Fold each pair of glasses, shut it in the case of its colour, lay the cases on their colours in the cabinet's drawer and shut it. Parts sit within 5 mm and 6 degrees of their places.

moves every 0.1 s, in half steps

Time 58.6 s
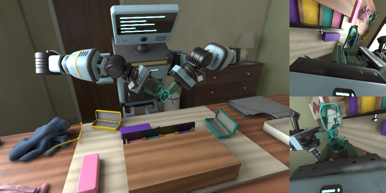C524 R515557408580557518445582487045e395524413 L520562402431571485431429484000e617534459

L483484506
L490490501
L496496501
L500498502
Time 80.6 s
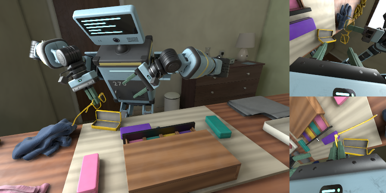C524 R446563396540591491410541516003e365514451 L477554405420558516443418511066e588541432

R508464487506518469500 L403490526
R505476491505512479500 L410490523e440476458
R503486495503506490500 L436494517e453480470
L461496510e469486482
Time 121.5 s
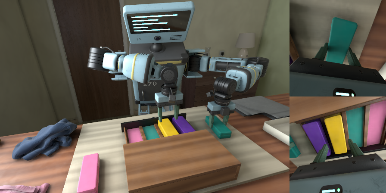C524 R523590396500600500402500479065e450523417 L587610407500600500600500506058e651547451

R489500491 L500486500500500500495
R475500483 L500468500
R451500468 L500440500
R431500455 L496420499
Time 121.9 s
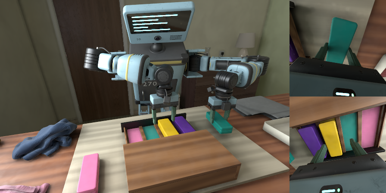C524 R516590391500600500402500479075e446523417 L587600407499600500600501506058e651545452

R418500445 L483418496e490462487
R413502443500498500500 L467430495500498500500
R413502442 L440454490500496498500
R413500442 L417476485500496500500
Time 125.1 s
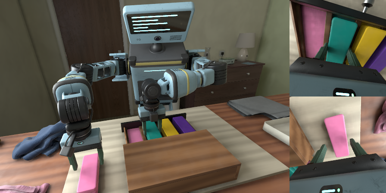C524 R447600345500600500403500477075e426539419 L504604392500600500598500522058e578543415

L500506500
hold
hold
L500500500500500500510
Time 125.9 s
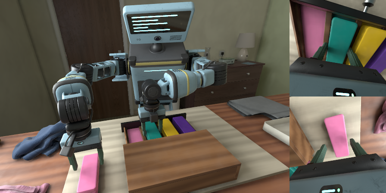C524 R447600345500600500403500477075e426539419 L504604392500600500598500522065e578543415

R496516499 L500482500
R494528499 L500462500
R496534499 L500442500
R496534499 L500438500
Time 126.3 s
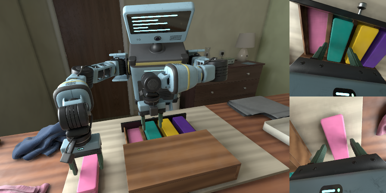C524 R446606345500600500403500477075e426542419 L504595392500600500598500522065e578539415

R498526500 L500452500
R500516500 L500472500
L500488498
hold
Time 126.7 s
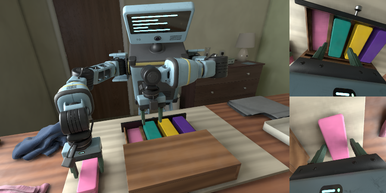C524 R446609345500600500403500477075e426544419 L504590392500600500598500522065e578536416

R500500500 L500500500
hold
R500500500500500500478
hold
hold
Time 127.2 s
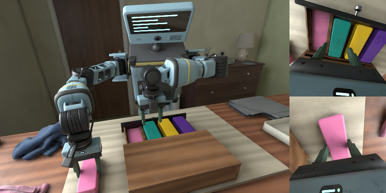C524 R446609345500600500403500477058e426544419 L504590392500600500598500522065e578536416

hold
R500492500 L506496501
R500478500500500500495 L519490503
R500452500 L541478506
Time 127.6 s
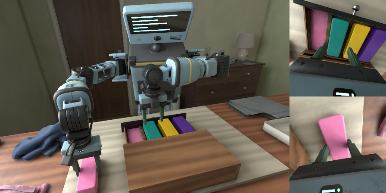C524 R446606345500600500403500477058e426543419 L507588392500600500598500522065e580535416

R502424500e496482503 L566466511e568476507
R505412503500494500500 L583456515
R507422509500482500500 L591452517
R514442516500466500500 L593452517
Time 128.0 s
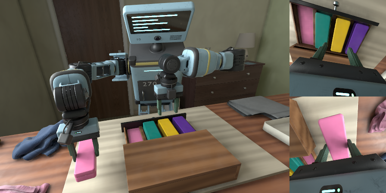C524 R447589346500600499405500468058e425538420 L525579396500600500598500522065e596530418

R522470525502448500500e490454512 L595452517e550490513
R527488533502436500500 L595452517e585480532
R529496534500430500500 L595452517e586472540
R531498536500428500500 L593450515500502500500e579478542
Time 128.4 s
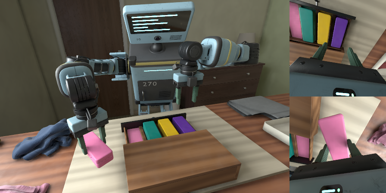C524 R453587353500600500431500428058e421531422 L545568399499600500598501521065e615526425

R529498536500428500500 L587454516e570488541
R529498534502428498500 L575462514e558488538
R531498534502428498500 L552472509e538494527
R531498536500428500500 L529484506
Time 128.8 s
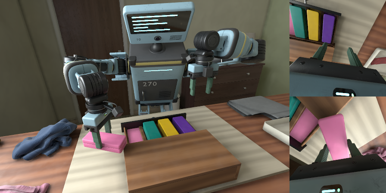C524 R459586360500600500472500404058e417531424 L558562401499600500598501521065e628524433

R529498536500428500500
R529498534502428500500 L502500500
R531498536502428500500
R531498536500428500500
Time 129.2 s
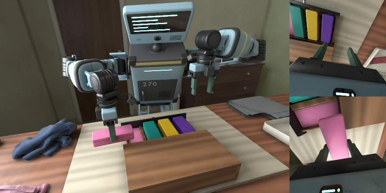C524 R466586368500600500532500405058e415531425 L560561402500600500598500520065e628524433

R531498536500428498500 L500500500
R529498534502430500500e498496502
R529498534502430500500e500492502
R531498534500428500500
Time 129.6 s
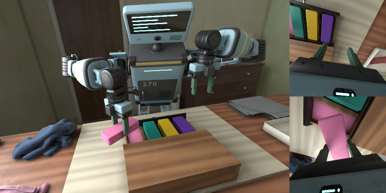C524 R473586376500600500576500435058e415530426 L560561402500600500598500521065e628524433

R531500536500428500500
R531498536502428500500
R529498536502428500500
R529498534500430498500
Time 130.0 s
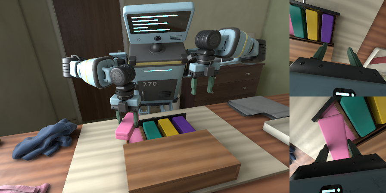C524 R479586384500600500599500483058e415531425 L560561402500600500598500521065e628524433

R529498532500432498500
R524498527502444500500e508494497
R517498520502462500500
R510498511500478500500
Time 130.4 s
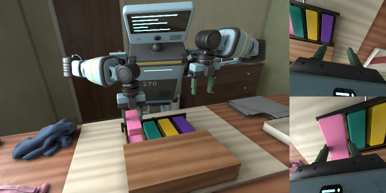C524 R484586389500600500598500519058e416531425 L560561402500600500598500521065e628524433

hold
hold
hold
R505508493
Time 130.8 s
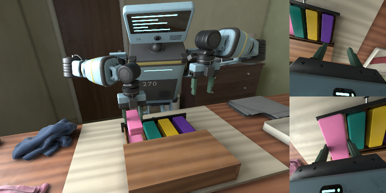C524 R484586389500600500598500521058e416531425 L560561402500600500598500521065e628524433

R506520487
R505538489
R501552496
R500556500
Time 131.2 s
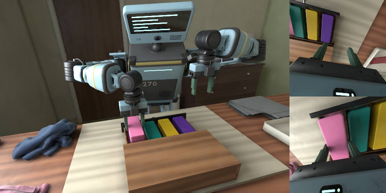C524 R485595387500600500598500521058e418535423 L560561402500600500598500521065e628524433

R500554502
R500540502
R500526500
R500518500
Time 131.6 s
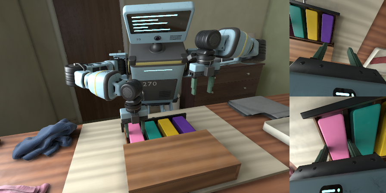C524 R485602387500600500598500521058e418540423 L560561402500600500598500521065e628524433

R500514500
hold
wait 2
R500502500500500500510
R500502500500500500507
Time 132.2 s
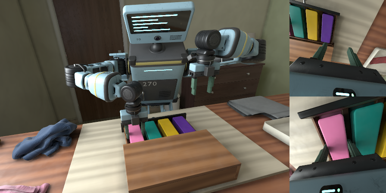C524 R485604387500600499598500521058e417541423 L560561402500600500598500521065e628524433

hold
hold
hold
hold
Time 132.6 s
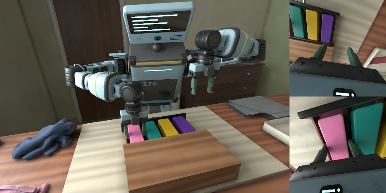C524 R485604387500600499598500521064e418541423 L560561402500600500598500521065e628524433

R498488500 L494502503500500500476
R498466500 L485508506
R496446503e499468504 L465520513
R489436508 L445532522
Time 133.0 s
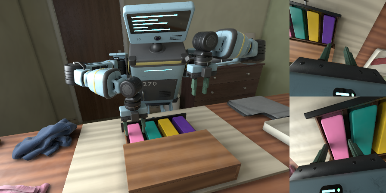C524 R485598387500600500598500521065e417537423 L556563403500600500598500521041e626524432

R478432515 L428540530
R465430523 L420544533
R456426528 L416544534
R452420531 L416546534e433506469
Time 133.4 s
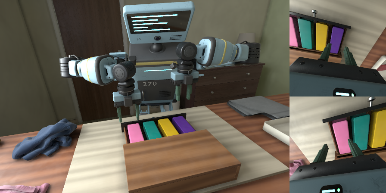C524 R478583392500600499598500521065e410531429 L540572410500600500598500521041e615526425

R450420533 L418546536e434504473
R450420535 L418546536e428510474
R458428530 L416546534e424512476
R467444523502500502500 L416546534500498502500
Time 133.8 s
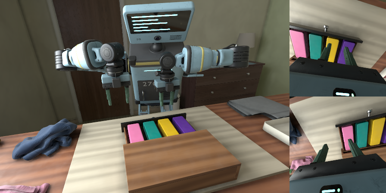C524 R468566399501600499598500521065e402525437 L522582417500600500598500521041e599528419

R478464515e488482518 L425540529
R489480508 L441534522
R496494503 L460530516
L479530509
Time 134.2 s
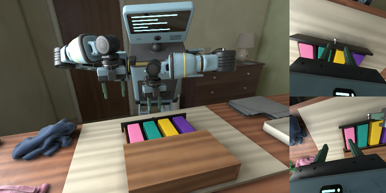C524 R465561401500600500598500521065e400522439 L508590423500600500598500522041e586531416

L492522503
hold
hold
L502500500
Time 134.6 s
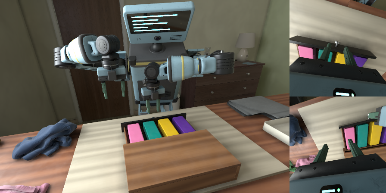C524 R465561401500600500598500521065e400522439 L507593423500600500598500522041e585533416

hold
L500508500
L500520500
L500534502
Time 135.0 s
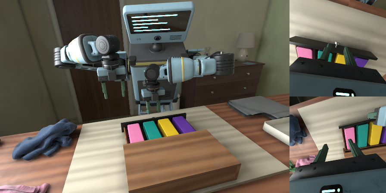C524 R465561401500600500598500521065e400522439 L508596423500600500598500522041e585534416

L500544502
L500544502
L502538500
L500530500
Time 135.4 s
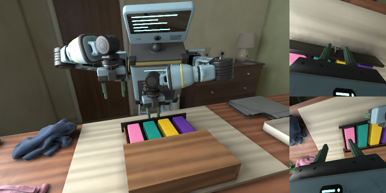C524 R465561401500600500598500521065e400522439 L508605423500600500598500521041e584539415

L500522500
L500516500
hold
hold
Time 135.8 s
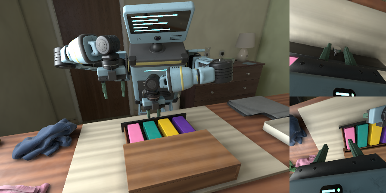C524 R465561401500600500598500521065e400522439 L508607423500600500598500522041e584541415

hold
hold
L500500500500500500479
hold
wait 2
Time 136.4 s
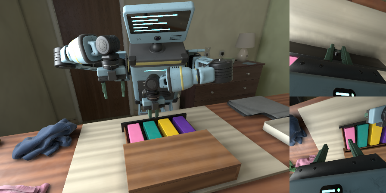C524 R465561401500600500598500521065e400522439 L507607423499600500598501521024e584541415

L502500498
L505500489500500498494
L507500477
L512500454
L515500435
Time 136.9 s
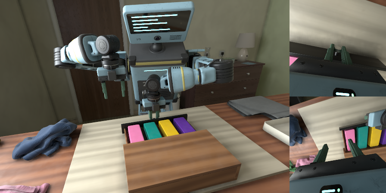C524 R465561401500600500598500521065e400522439 L508607419499600500598500521024e585541415

L520500425
L519500421
L521500418
L521500416e508500501
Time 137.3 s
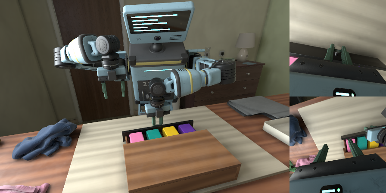C524 R465561401500600500598500521065e400522439 L512607403500600501598500521024e588543415

L521500418e500496500
L520502425
L516502439
L513502452
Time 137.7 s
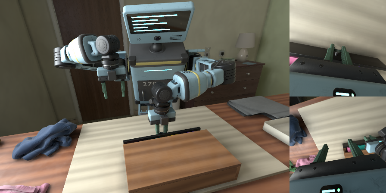C524 R465561401500600500598500521065e400522439 L515607389500600501598500521024e587543415

L511502464
L510502472
L507502481
L506502485
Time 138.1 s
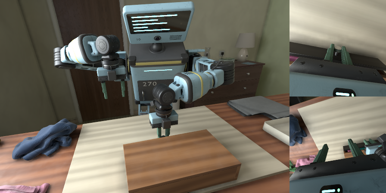C524 R465561401500600500598500521065e400522439 L516607383500600500598500521024e586543415

L507502489
L507502491
L507502491
L507502489
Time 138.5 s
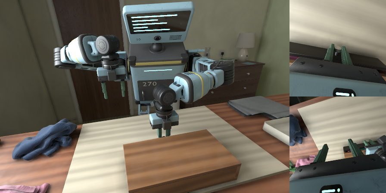C524 R465561401500600500598500521065e400522439 L516607382500600500598500521024e586543415

hold
L505502493
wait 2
L504500497
L502500500500498500513
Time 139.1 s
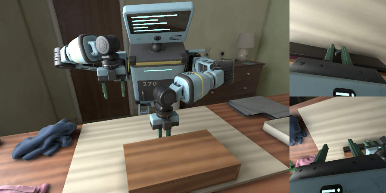C524 R465561401500600500598500521065e400522439 L516607381500600500598500521024e586544415

hold
hold
hold
L498498502500500500540
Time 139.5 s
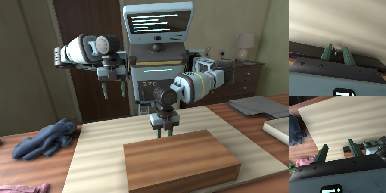C524 R465561401500600500598500521065e400522439 L517607381500600500598500522037e586544415

L497486508500500500540
L496468517500500500529
L494442529
L492420542
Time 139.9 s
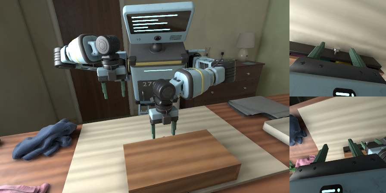C524 R465561401500600500598500521065e400522439 L516600385500600500598500521080e587540415

L491408548
L490410546
L493432533
L497456521500500500500
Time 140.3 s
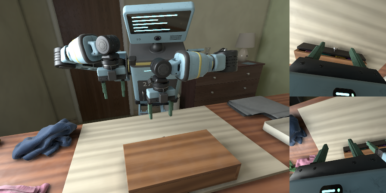C524 R465561401500600500598500521065e400522439 L514582394500600500598500521080e588530417

L499480510
hold
hold
hold
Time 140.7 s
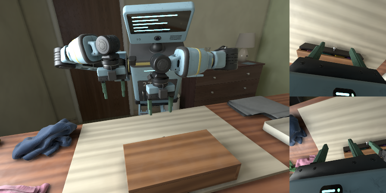C524 R465561401500600500598500521065e400522439 L514580395500600500598500521080e588529417

hold
hold
hold
hold
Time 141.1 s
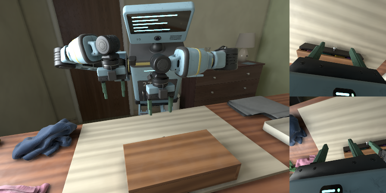C524 R465561401500600500598500521065e400522439 L514580395500600500598500521080e588529417

hold
hold
hold
hold
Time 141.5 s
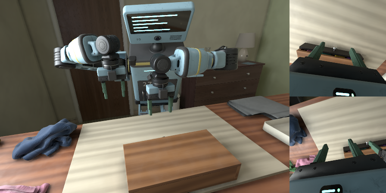C524 R465561401500600500598500521065e400522439 L514580395500600500598500521080e588529417

done
